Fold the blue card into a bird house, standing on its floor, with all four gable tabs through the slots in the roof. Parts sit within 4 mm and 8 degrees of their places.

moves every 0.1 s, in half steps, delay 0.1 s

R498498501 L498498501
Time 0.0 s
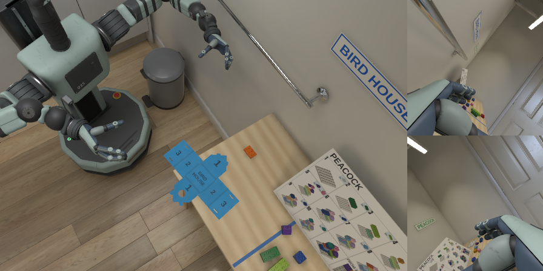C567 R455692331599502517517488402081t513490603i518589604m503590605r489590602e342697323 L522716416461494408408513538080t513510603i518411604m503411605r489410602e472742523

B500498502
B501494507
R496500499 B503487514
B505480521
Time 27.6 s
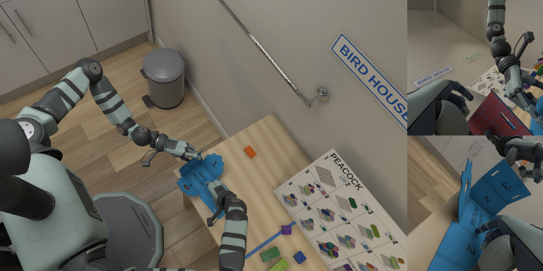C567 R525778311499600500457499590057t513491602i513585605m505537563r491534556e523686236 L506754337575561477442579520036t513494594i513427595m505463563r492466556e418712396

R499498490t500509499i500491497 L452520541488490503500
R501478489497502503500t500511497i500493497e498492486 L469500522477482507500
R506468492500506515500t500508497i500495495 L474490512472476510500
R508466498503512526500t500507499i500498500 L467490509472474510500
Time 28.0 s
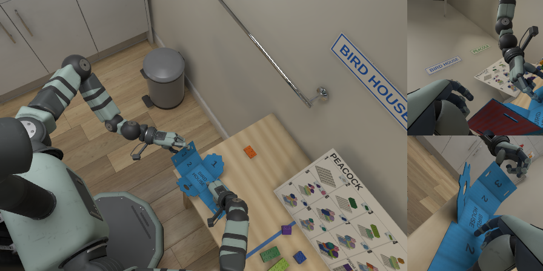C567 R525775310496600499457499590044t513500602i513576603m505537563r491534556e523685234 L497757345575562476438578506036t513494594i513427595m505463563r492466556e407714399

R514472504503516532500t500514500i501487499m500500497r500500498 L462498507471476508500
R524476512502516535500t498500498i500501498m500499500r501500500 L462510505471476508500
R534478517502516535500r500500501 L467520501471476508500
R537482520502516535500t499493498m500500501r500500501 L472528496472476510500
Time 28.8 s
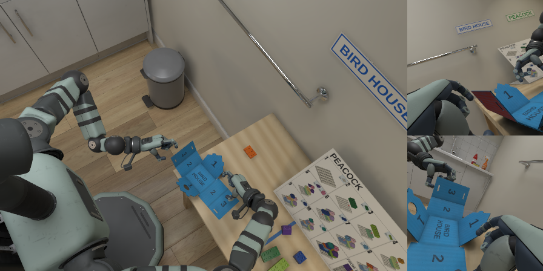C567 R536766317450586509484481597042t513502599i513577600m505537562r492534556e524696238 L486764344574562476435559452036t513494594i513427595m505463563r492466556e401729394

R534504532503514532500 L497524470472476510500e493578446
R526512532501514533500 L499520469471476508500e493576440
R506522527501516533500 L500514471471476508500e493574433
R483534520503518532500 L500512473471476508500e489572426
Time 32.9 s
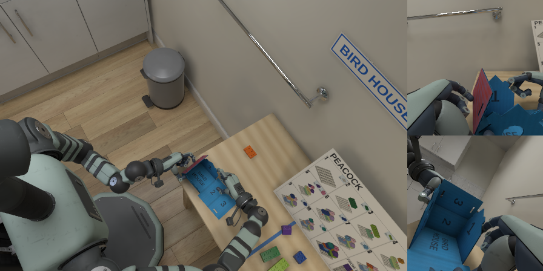C567 R528773324440569541482439577040t513504600i513577600m505537562r492534556e520720239 L504764330574563475453520414036t513494594i513427595m505463563r492466556e402768346

hold
Rt490491498 Lt500499500
hold
Rt490491498 L500502500
Rt490490498
hold
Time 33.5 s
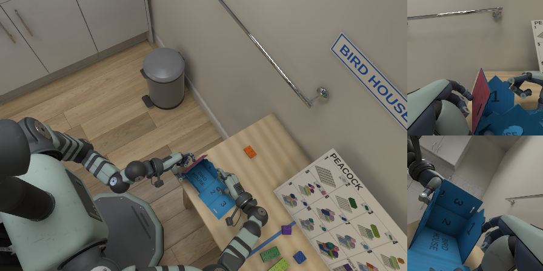C567 R528773324440569541482439577041t513503599i513577600m505537562r492534556e520720239 L504765330574563475453520414037t512494595i513427595m505463563r492466556e402767346

Li500501501
Rt490491498
hold
R496510499t490491497 L506500500i499501500
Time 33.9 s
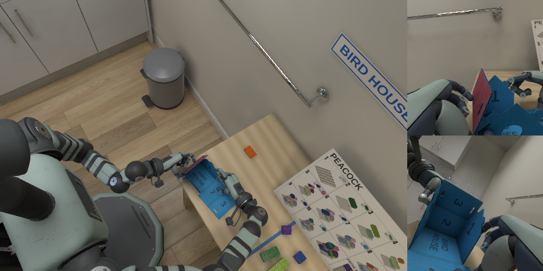C567 R528773324440569541482439577041t513503599i513577600m505537562r492534556e520720239 L504765330574563475453520414036t512494595i513427595m505463563r492466556e402767346

R495510497t490490497 L510500499
Rt490490497 L508500500505498494500t500499499
L504504499511494488500
Rt492490498 L503506497513494486500
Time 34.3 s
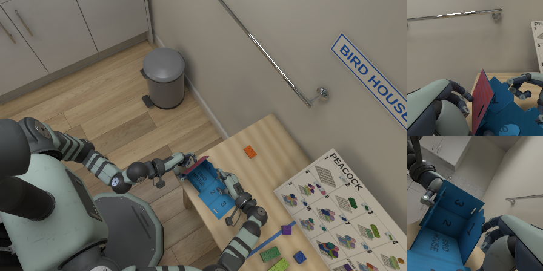C567 R528773324440569541482439577041t511503598i513577600m505537562r492534556e520720239 L506765330575561477454524414036t512494594i512428595m505463563r492466556e403767346

Rt492490498 L503506495511496487500t501500500i501500500
L501506498509496489500
L500506500510496491500i501499500
Rt493489499 L502504499508496491500
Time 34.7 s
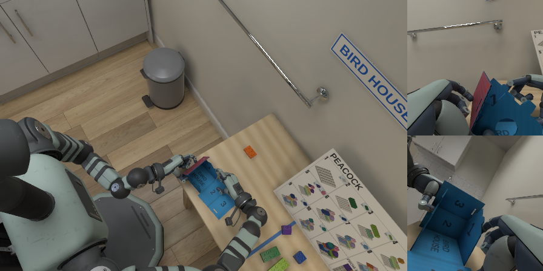C567 R527772324440569541482439577041t511503598i513577600m505537562r492534556e520720239 L506766329581556484460534415036t513494594i513427595m505463563r492466556e402768345

Rt494489499i500500501 L502504499506496492500
L503500497t499500501
Rt496489498 L505498496498500501500i500501500
L505496496494506508500
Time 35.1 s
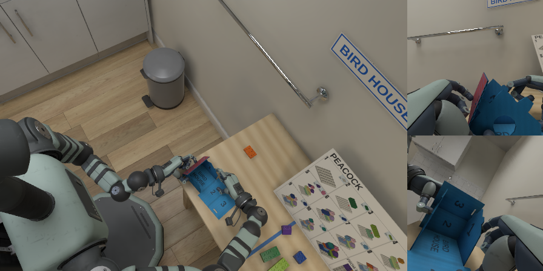C567 R528772324440569541482439577042t511503598i513577601m505537562r492534556e520720239 L507766329584553488463539415037t513494594i513426595m505463563r492466556e402768344

L502496499491508511500
R495510497503500497500t496489499i500500499 L500498500489510513500e498498515
R494508495505500494500 L500498500487510514500
R494508495507500494500t497489499 L499498498488512516500
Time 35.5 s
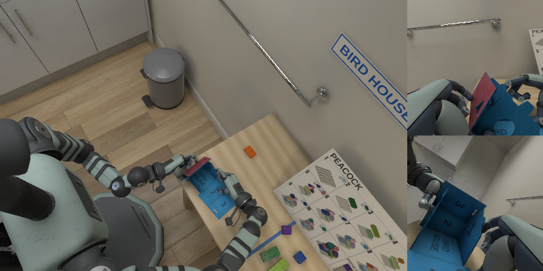C567 R528772324442570542481438576042t512502598i512577600m505537562r492534556e520720239 L507765329579558480456530415037t513494595i513426595m505463563r492466556e403768346

R494508493507500496500 L499498498489512513500
R492510494508500493500 L499500498493508510500
R492510494508498493500 Li500502501
R492510494507498494500
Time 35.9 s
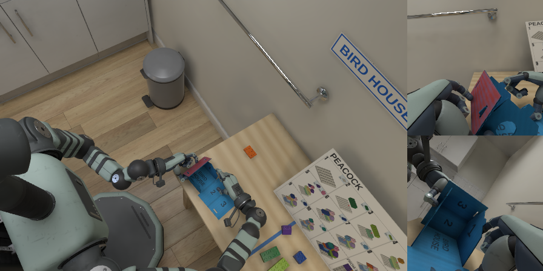C567 R527772323445571545478436573043t512502598i512577600m505537562r492534556e521720237 L506765329573563471449521416036t513494595i513426595m505463563r492466556e403766350

R492510494507500496500t497489498i501499500 L501502498
Ri502499500
Rt497489499
Rt498489499
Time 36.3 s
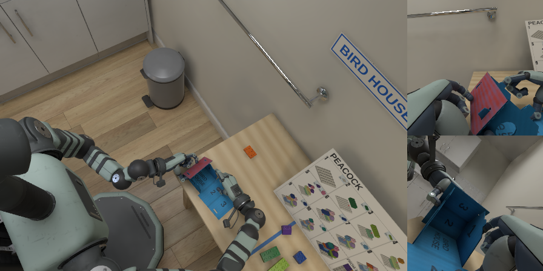C567 R527772323448571547476434571043t513502598i511577599m505537562r492534556e521719235 L506765329572563471449521417036t513494595i513427595m505463563r492466556e403766350

R494510495t499489499i503499501
R494510495501498502500t499489499
R495510497496498507500i503499501 L501504498
R498512499491500513500t499489499 L501508498
R498512499493500512500 L501508498
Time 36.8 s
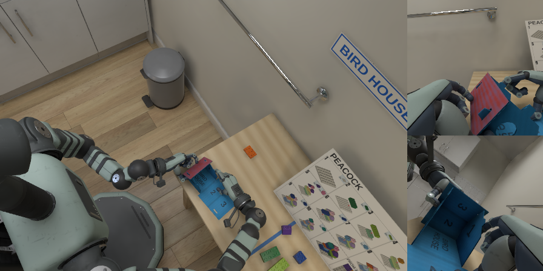C567 R527772323446571545477435573043t513501599i513577600m505537562r492534556e521719236 L507765329572563471449521416036t513494595i513428595m505463563r492466556e403766350

Ri502499500 L501508496
R495512497499500502500
Rt500489498i500499499 L501504496i499500501
L499500498
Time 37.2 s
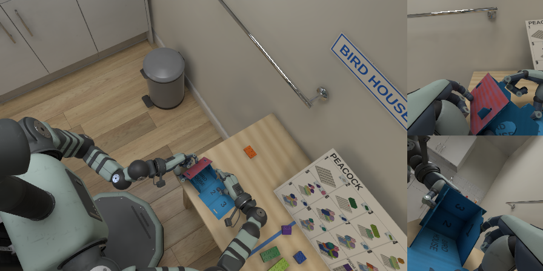C567 R528772324443570544479437574043t513501599i515577600m505537562r492534556e520720237 L506766329573562471449521416036t513494595i513428595m505463563r492466556e403766350

R495510497499500504500 L500498500
R499500498495500510500t502489499i499499500 L498498501
R507488496489502512500i499500500
R517480487489508499500t501490499 Li500499501
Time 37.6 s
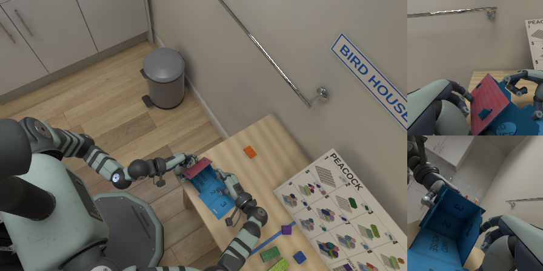C567 R528772323441569542481438576046t515498598i514576600m505537562r492534556e520720238 L506765329572563471449521417036t513494595i512428596m505463563r492466556e403766350

R524476474491514484500t499503498i499499498 Li500499500
R530476460492518473500t498512499i500498500
R534480451492520471500t498520501i500491500m500500499r500500498 L498498499i501500499
R536486444492520471500t498509498i499498497m500500501r500500499
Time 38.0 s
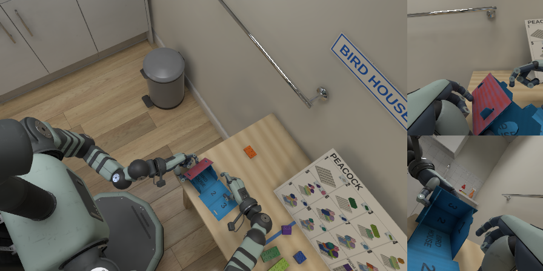C567 R533768319451577542483445582046t514497597i513575598m505537562r492534556e522712230 L506766329572563471449520417036t513494595i512427596m505463563r492466556e403766350

R532496445492518473500t500507500i500495499m500500499e492470442
R528512444490518474500t501510499i501491498m500500497r500500498
R519526451490518472500t500498498i500503499m500500501r500500501
R507532473492520471500t500501500i500499499m500499500r500500501
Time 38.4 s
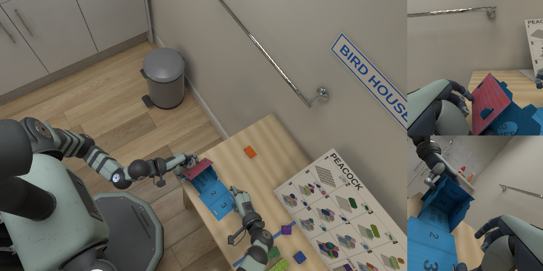C567 R542769305477588541485455588027t513512597i513566597m505537560r492534554e520704217 L507766329572563471449520417036t513494595i513427595m505463563r492466556e403766350

R496530495492518473500t499493498i499507498m500500502r500500502
R492518502495510483500t500499500i500500499
R495506504t500504499i500496499m500500498r500500498
Rt500498499i500502500m500500501r500500501
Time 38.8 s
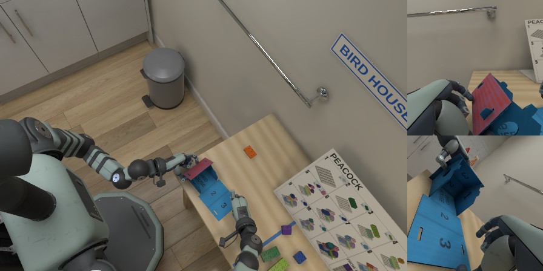C567 R543775303495592539487461591033t513508595i513570596m505537562r492534555e518702211 L506765329572563471449520417036t513494595i513427595m505463563r492466556e403766351

Rm500500501r500500501
Rr500500501
hold
hold
L496498499
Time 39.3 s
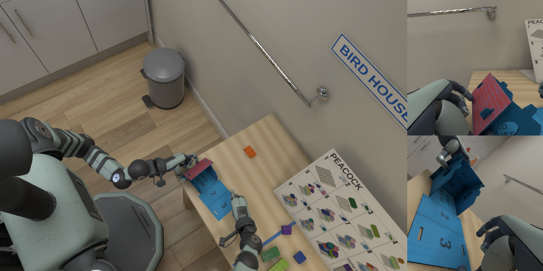C567 R543775303495592539487461591036t513506594i513572596m505537563r492534556e518702212 L507766329572563471449520417036t513494595i513427595m505463563r492466556e403766350

hold
hold
hold
R499498496500504500500 L499498498500502500500
R498500494 L503498497500504500500
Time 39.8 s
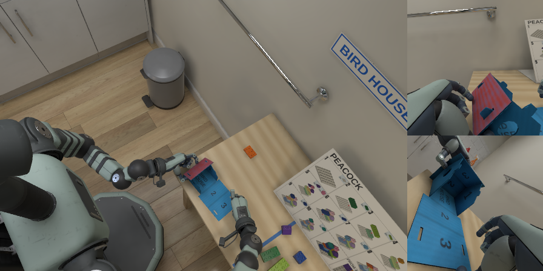C567 R543775303495592539487461591036t513506594i513572596m505537563r492534555e518702212 L506765329572563471448520417036t513494595i513427595m505463563r492466556e403766350

R499506496498504499500
R496514501
R492512509
R487506512
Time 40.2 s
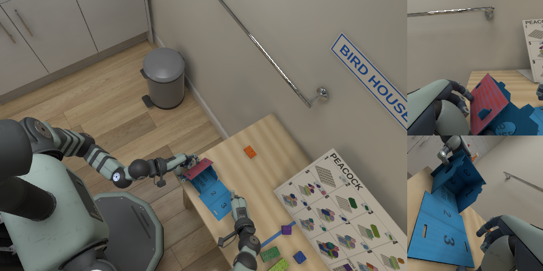C567 R543777303496592538489462592036t513506594i513572596m505537563r492534555e518703211 L507765328571563470447520418036t513494595i513427595m505463563r492466556e403766351

R485500515
R487500514
R491500511
hold
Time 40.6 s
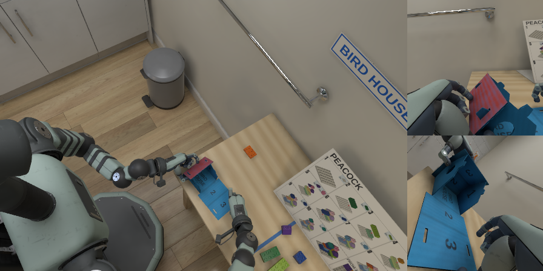C567 R541777305496593538489462592037t511505594i513572596m505537563r492534555e519703212 L507765329572563470447520417037t513494595i513426595m505463563r492466556e403766351

Li500502500
Rt503501500
R495500504 Li500503501
R495496504
R493488504
R493476506
R490466509t504502500 Li500503501
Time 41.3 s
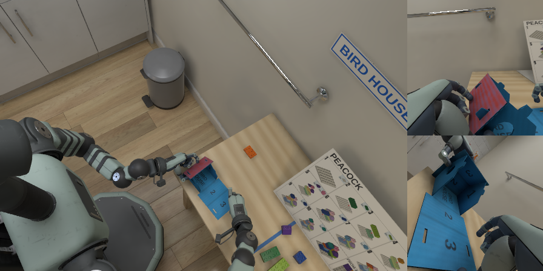C567 R541776305496593537489462592037t511505594i513572596m505537563r492534555e519703212 L507765329572563470448521417036t513494595i512426595m505463563r492466556e403766351

R485458515 Li500504501
R481458520
R477462528t504503500 Li501505500
R477468528502500501500
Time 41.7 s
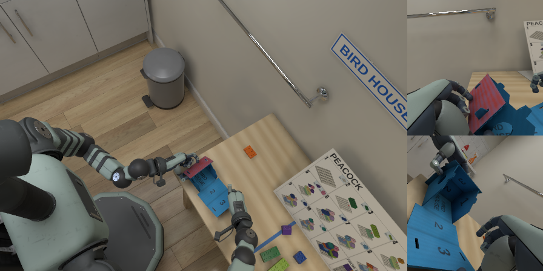C567 R539769307497593538489462592037t512505595i513572596m505537563r492534555e518699211 L507765329572563470448521417037t513494595i512425596m505463563r492466556e403766351

R482478518
R495490504t503503500 Li501506500
R510502485
R524512468 Li501504500
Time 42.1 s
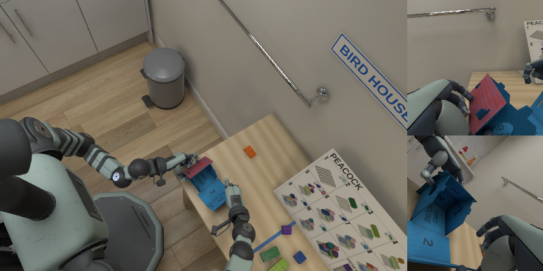C567 R537764311496592538489462592036t514506594i513572596m505537563r492534555e519697211 L507765329572563470448521417036t513494595i512427595m505463563r492466556e403766351

R533522457511500501500t501501500
R535526455517500501500 Lt500500499
R520518469513500501500t498499500 L498498499i500499500
R507506488t498498500 Li499497500
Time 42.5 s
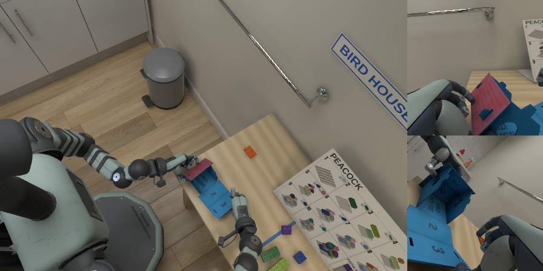C567 R543768303495590544489456589034t515508594i513572596m505537563r492534555e517701208 L507765328571563470447520418034t513494595i513431595m505463563r492466556e403766351

R498498501502500499500t498498500
hold
Li500499500
R496502501e501508502 Li500499500
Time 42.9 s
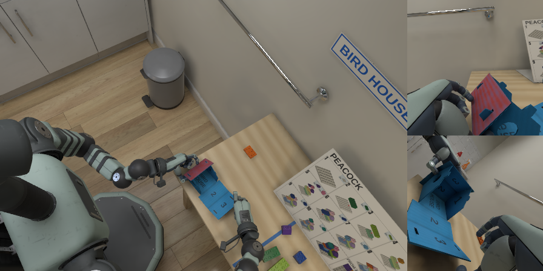C567 R544769301495589546489453588036t513506594i513572596m505537563r492534555e517702207 L507765328571563470447520418036t513494594i512428595m505463563r492466556e403766351

R491518505506500500500e499524502 L499498498
R484534509511500501500 L499498496
R475528522509500502500
R472510531 L498500499500502500500
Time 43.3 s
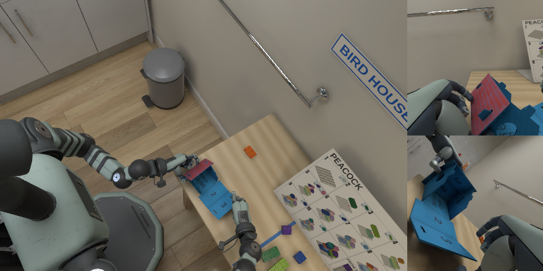C567 R542773302494587550490450586036t513506594i513572596m505537563r492534555e516706208 L507765328571563470447520418036t513494594i512427595m505463563r492466556e403766351

R473482529504494501500
R477460521508490500500
R476444519517492501500
R475436522524498503500
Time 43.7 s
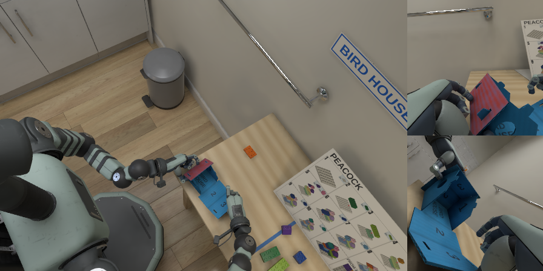C567 R537771308492584553487446583036t513506594i513572596m505537563r492534555e517706210 L507765328571563469446520418036t513494594i512427595m505463563r492466556e403766351

R468440528528500504500t499500500
R466446533528500504500
R463458538526500505500
R462468540524500503500
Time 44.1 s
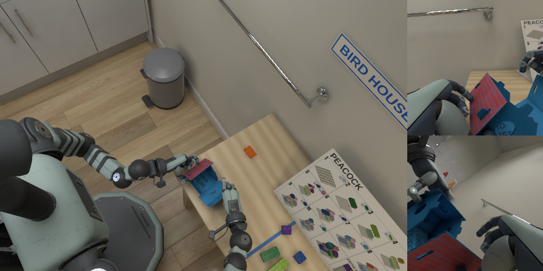C567 R532758314489573568488431572036t512506594i513572596m505537563r492534555e516707208 L507765328571563469446520418036t513494594i512427595m505463563r492466556e403766351

R458478543520500503500
R460486543513500502500
R470492534t501500500
R483498520
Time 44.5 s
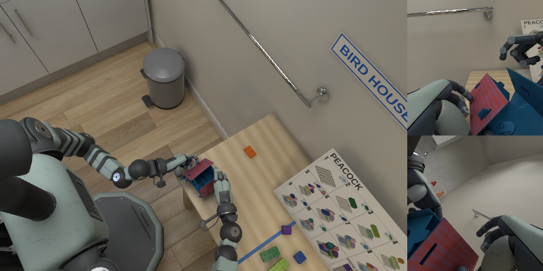C567 R524753323487562577489422561036t512506594i513572596m505537563r492534555e518710212 L507765328571563469446520418036t513494594i512427595m505463563r492466556e403766351

R487500514e500510508
R485502513t501501500 Le498502494
R485504513 Li501501501
R489504512
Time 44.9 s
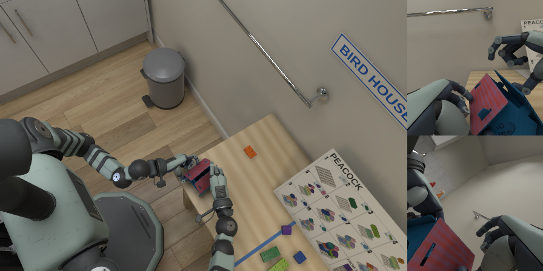C567 R521753327487562578490421561036t512506594i513572596m505537563r492534555e518712214 L507765328571563469446520418036t513494594i512427595m505463563r492466556e403766351

R490506509 L500502500
R490508509 L499502498
R490508507 L499504496i500501500
R492508507t502499501 L501504496
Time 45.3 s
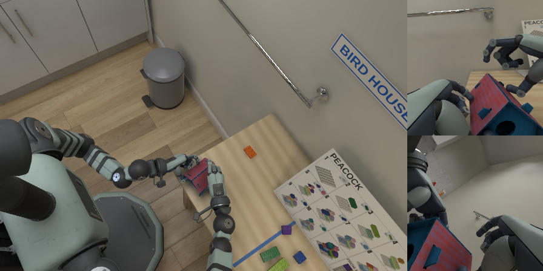C567 R520754328488562578489421561035t512507594i513572596m505537563r492534555e518713216 L507765328571563470447521418037t513494594i513426595m505463563r492466556e403766351

hold
Li501503500
Rt503498502
Li501504501
Rt504497502
R497498503501496502500 L498498499500498500500i501505501
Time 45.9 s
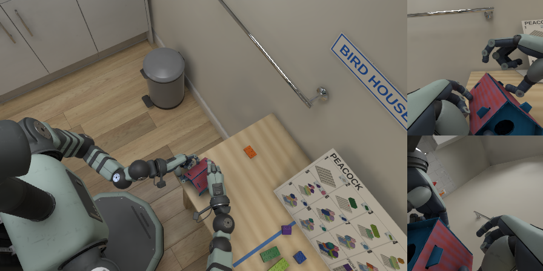C567 R519754329488562577489422561035t511507593i513572596m505537563r492534555e518713216 L507765328572563470447521418037t513494594i513425595m505463563r492466556e403766351

R501492498501494502500 L494496500498496501500
R505488482t504498502 L481496493
R506486465t503496504i500503502 L467494487t500502503i500501503
R508482448t499495506i500506506 L456488492500506500500t500505506i499493506
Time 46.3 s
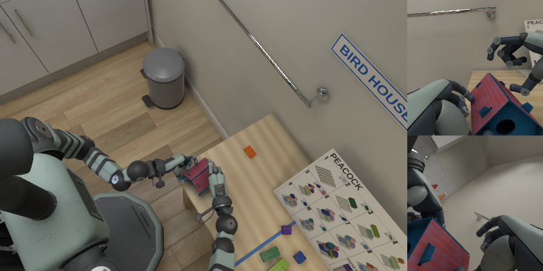C567 R520753326485562577488422561038t515504596i513572596m505537563r492534555e518712215 L505765327572563471449520417035t513494594i513430596m505463563r492466556e403767349

R509482437t498493508i500509509 L452484506502510499500t500508510i499489510
R512482432500498500500t500492506i500509507 L452480522500514500500t501509508i500487507e449482561
R511482430t499491502i500507503 L456478534500514500500t502511504
R512482428t499493500i500506500 L460474541499516498500t500508500i501494499
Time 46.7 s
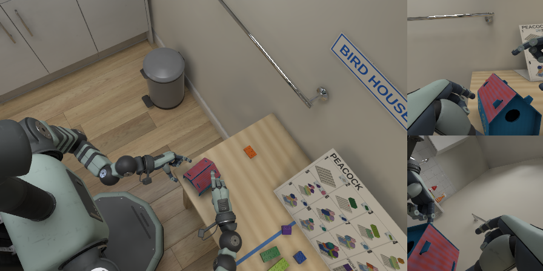C567 R523749313485562577488421561052t514495604i512584605m505537563r492534555e514708205 L496762329570563465442520421052t513504604i512416605m505463563r492466556e395766355

R511482430 L462472542499516498500i500496499
R512484434 L465472544498514501500
R510484441 L468474540498514501500
R508486450 L475478534500516500500
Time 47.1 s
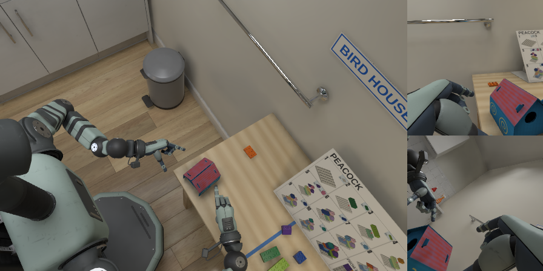C567 R526746298485562577488421561061t513490603i512589604m505537563r492534555e508704194 L488756338566563459435521427060t513510603i513411604m505463563r492466556e384751378

R504490463 L480486525498514501500
R502494479 L487494514498508501500
hold
hold
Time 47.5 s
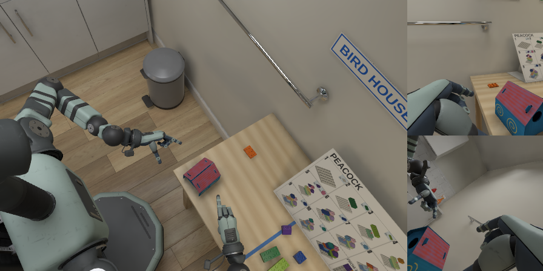C567 R527744292485562577488421561060t513490603i512589604m505537563r492534555e504702189 L485754343563563454429521432060t513510603i513411604m505463563r492466556e379735391

hold
hold
hold
hold
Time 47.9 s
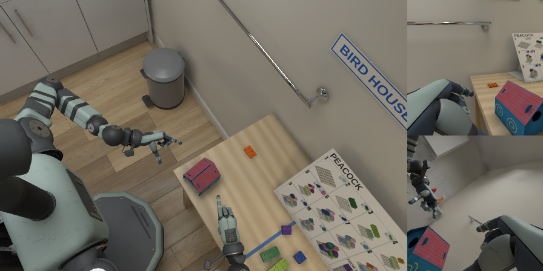C567 R527744292485562577488421561060t513490603i512589604m505537563r492534555e504702189 L485754343563563454429521432060t513510603i513411604m505463563r492466556e379735391

hold
hold
hold
hold
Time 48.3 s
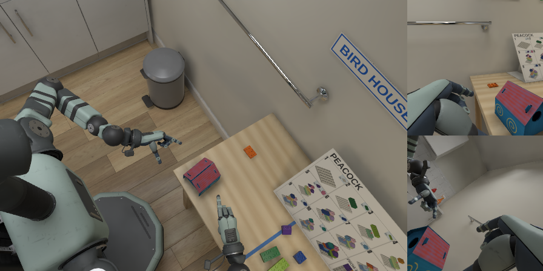C567 R527744292485562577488421561060t513490603i512589604m505537563r492534555e504702189 L485754343563563454429521432060t513510603i513411604m505463563r492466556e379735391

done
